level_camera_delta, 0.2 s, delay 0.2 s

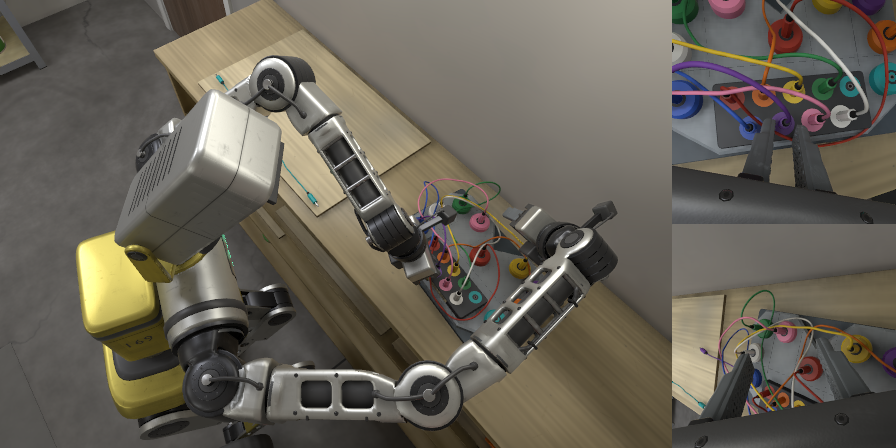R 331 758 447, -4 74 67, 76 46 -47, 62. L 176 855 416, 47 88 10, 21 0 -98, 19. Base. Camera 928, -1 86 51, 100 1 0

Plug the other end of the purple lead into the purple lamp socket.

R468510539495521525500 L470450521479488509500 B500500500
